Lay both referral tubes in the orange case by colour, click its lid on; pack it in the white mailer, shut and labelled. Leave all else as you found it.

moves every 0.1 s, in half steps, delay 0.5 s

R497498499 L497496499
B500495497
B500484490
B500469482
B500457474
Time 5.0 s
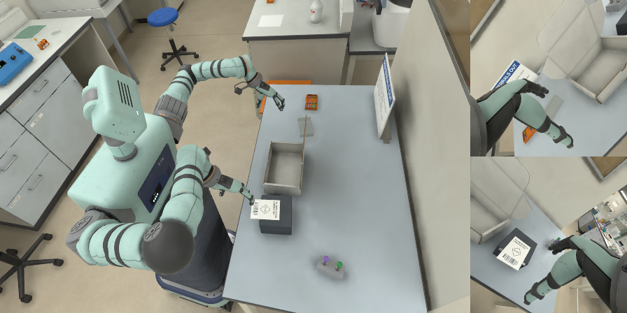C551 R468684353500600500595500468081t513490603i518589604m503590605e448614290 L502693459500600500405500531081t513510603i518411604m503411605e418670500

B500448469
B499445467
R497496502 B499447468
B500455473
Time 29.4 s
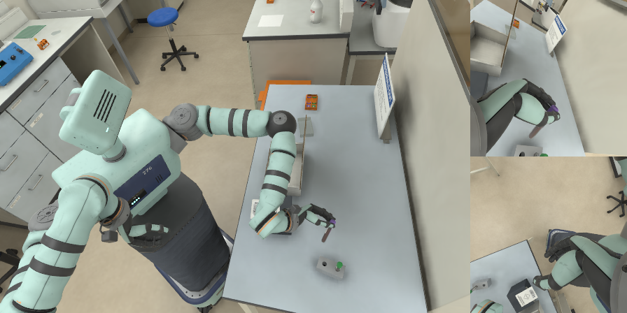C551 R429648310578563508439578488040t512513604i518565605m503565605e376628255 L536692331589530465481454413011t513472605i517449605m503448605e507651392

L517494527483470515500
L517494527483472515500
L517494527483472515500
L516494530483470515500
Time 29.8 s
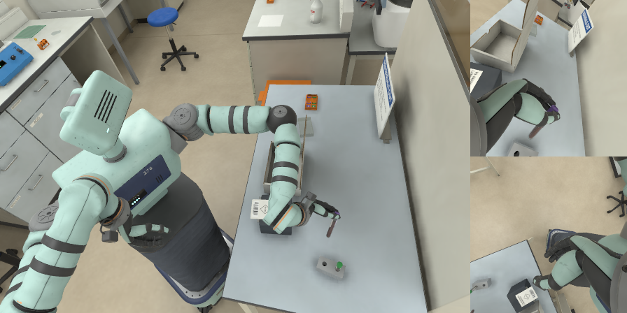C551 R429647310578563508439578488040t512513604i518565605m503565605e376628255 L540692337589539479507441419011t513472605i517449605m503448605e507648396

L516494530483470515500
L516494530484470512500
L516496530484470512500
L516496530484470512500
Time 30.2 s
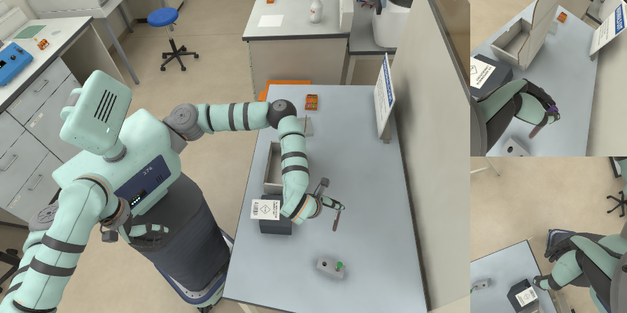C551 R429647310578563508439578488040t512513604i518565605m503565605e376628255 L544692344587549493531434432011t513472605i517449605m503448605e508646399

L516494530484470512500
L516494533484470512500
L515496535486470511500
L515496535486470511500e501510516
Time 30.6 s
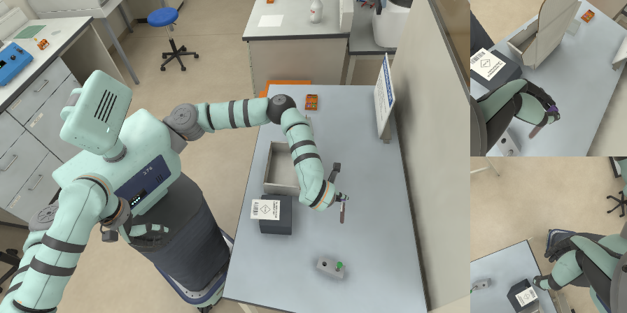C551 R429647310578563508439578488040t512513604i518565605m503565605e376628255 L548691351581558506553431450011t513472605i517449605m503448605e508645403

L515496535486468511500
L516498537486468511500
L516496537485468509500
L515496540486468508500
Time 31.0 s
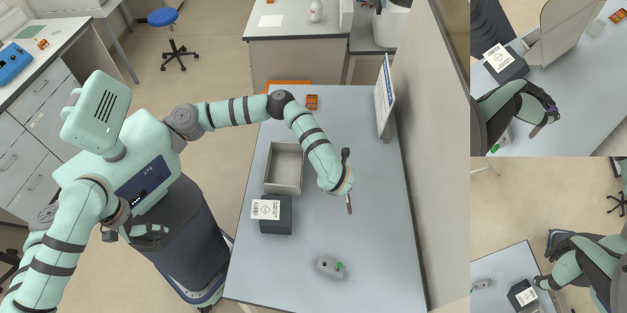C551 R429647310578563508439578488040t512513604i518565605m503565605e376628255 L552691358573567516568432473011t513472605i517449605m503448605e508644407

L514496541486468508500
L513498544487466510500
L514498545487466510500
L514498545486468508500
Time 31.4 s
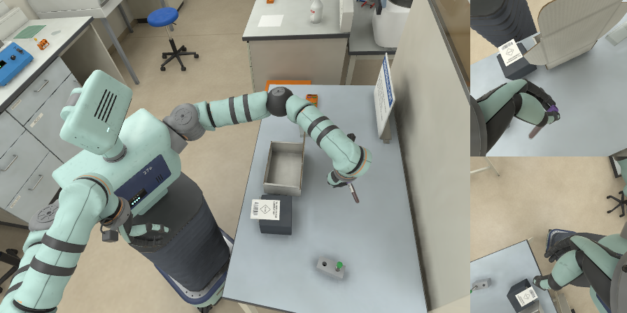C551 R429647310578563508438578488040t512513604i518565605m503565605e376628255 L555692366561575525578437498011t513472605i517449605m503448605e508645412

L511500548488468507500
L510500550488466507500
L509500553489466509500
L509500556491466508500
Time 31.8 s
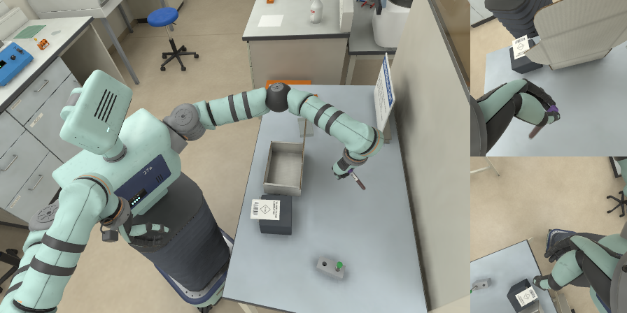C551 R429647310578563508439578488040t512513604i518565605m503565605e376628255 L559692376548582531579445525011t513472605i517449605m503448605e508644417

L508502559491466508500
L507506561491466508500
L505506565490466506500
L503506566491466505500
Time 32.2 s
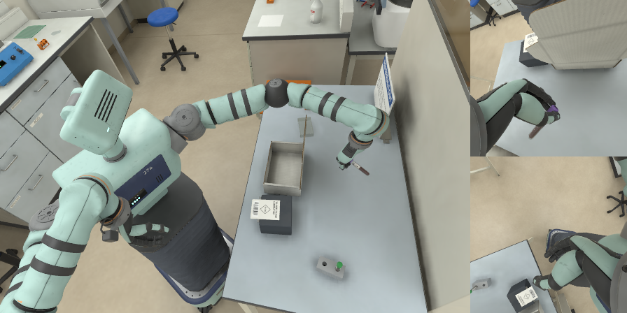C551 R429647310578563508439578488040t512513604i518565605m503565605e376628255 L562693387534588533573453550011t513472605i517449605m503448605e507645422

L501508570493464507500
L498512569494464509500
L496514570495466508500
L496514573496464505500e491520527
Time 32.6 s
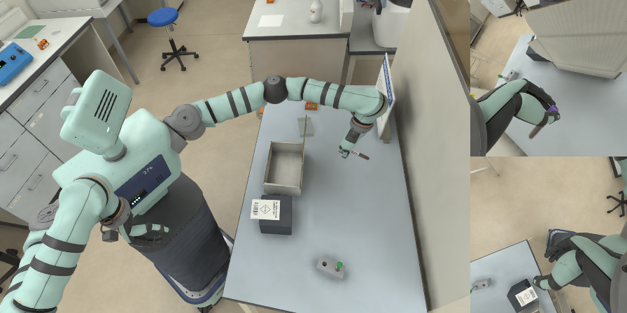C551 R429647310578563508438578488040t512513604i518565605m503565605e376628255 L564695400519592533560462571011t513472605i517449605m503448605e506646428

L496514573496464505500e491528524
L493516572498464504500t501487495e491524524
L491518569498464504500e493522523
L489516570498464504500e489520521
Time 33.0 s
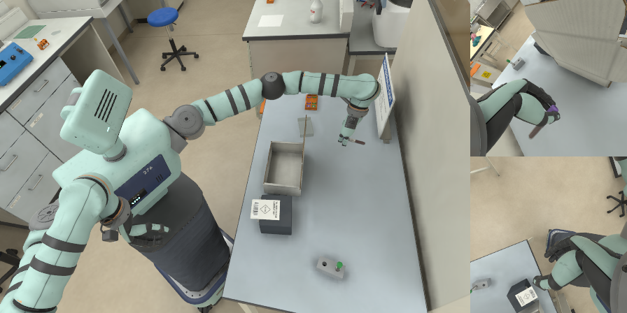C551 R429647310578563508439578488040t512513604i518565605m503565605e376628255 L564698415504595531540470587011t513472605i517449605m503448605e504647435

L488518568499464503500e489522521
L487518567500464500500e488520526
L488520564500464500500e490520525
L486518565500464500500e488516526
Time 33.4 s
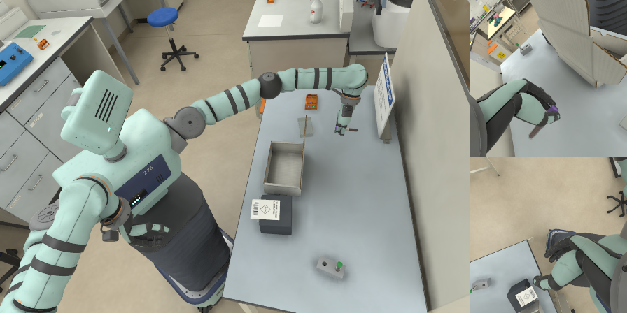C551 R429647310578563508439578488040t512513604i518565605m503565605e376628255 L563703433491596527512474596011t512472604i517449605m503448605e501652443

L487518562500464500500e481516526
L487516560501462497500e481512533
L485518559500464496500e475514536
L483516560501464494500e472512538
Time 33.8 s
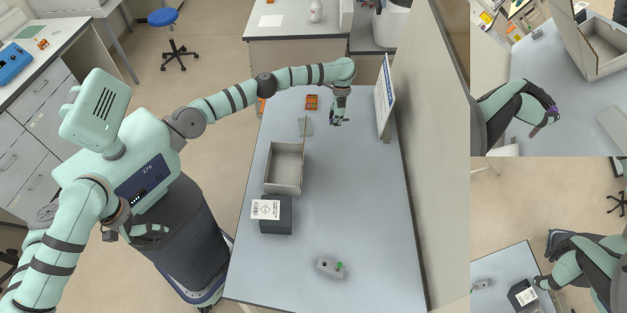C551 R429647310578562508439578488040t512513604i518565605m503565605e375627255 L562707446483596523489475596011t512472604i517449605m503448605e498655447

L485518559501464494500e468512536
L485518556500464493500e469512538
L486518553500464493500e464514536
L484516554501464490500e460512541
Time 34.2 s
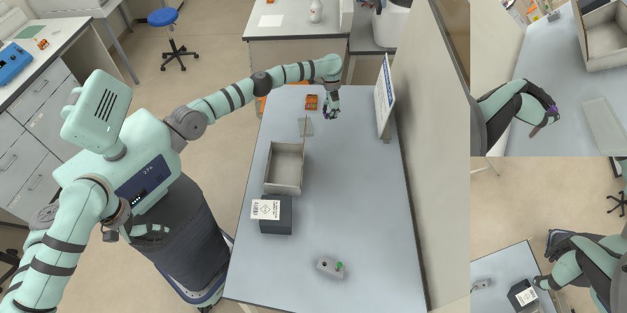C551 R429647310578563508438578488040t512513604i518565605m503565605e376628255 L559713462478596516459476588011t512472604i517449605m503448605e492659456

L483518555501464490500
L481516554500466488500
L482516551500466486500
L484518550500466486500
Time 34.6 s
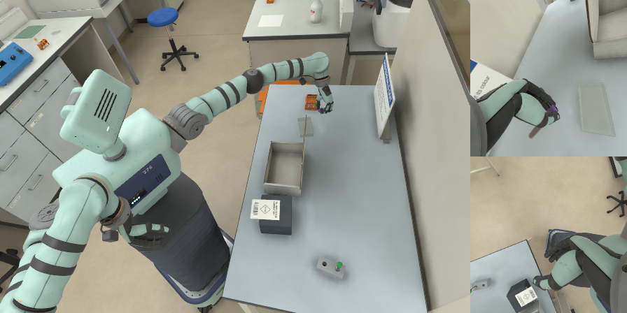C551 R429647310578563508438578488040t512513604i518565605m503565605e376628255 L557717473478597511437478575011t512472604i517449605m503448605e487661463

L485516552499466484500
L484516550498468482500
L483516545498472485500
L487512536499478487500
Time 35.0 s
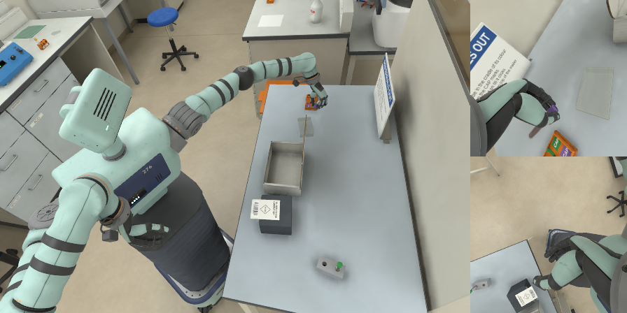C551 R429647310578563508439578488040t512513604i518565605m503565605e375628255 L554722485484599505418484555011t512472604i517449605m503448605e478662471

L490506525499484491500
L493502511500490496500
L497498502
hold
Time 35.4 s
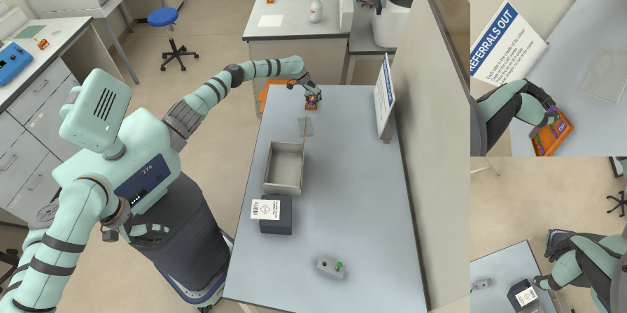C551 R429647310578563508438578488040t512513604i518565605m503565605e375628255 L551726496495600502406495533011t512472604i517449605m503448605e468663478

hold
hold
hold
hold
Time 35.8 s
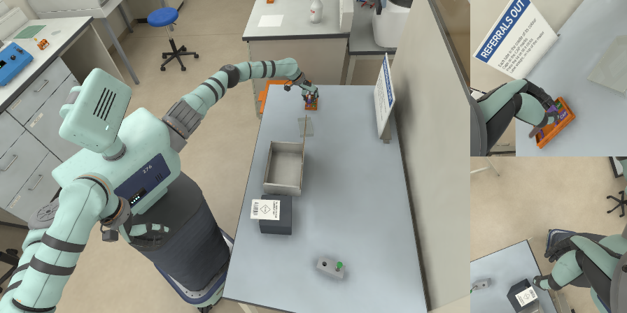C551 R429647310578563508438578488040t512513604i518565605m503565605e375628255 L550729501500600501402500522011t512472604i517449605m503448605e464665481

L496494498
hold
hold
L497496499
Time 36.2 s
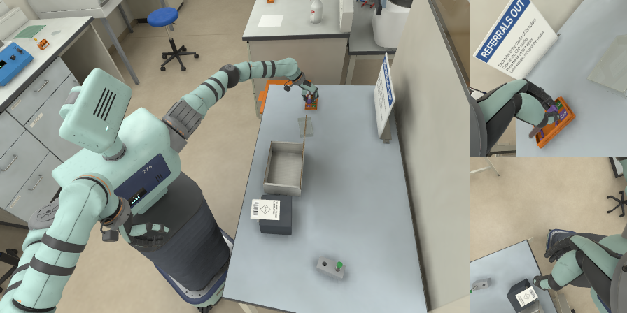C551 R429647310578563508438578488040t512513604i518565605m503565605e375628255 L550729501500600501403500522011t512472604i517449605m503448605e463665481

hold
L497500499503498498500
L496504498508498497500
L496504498509498499500
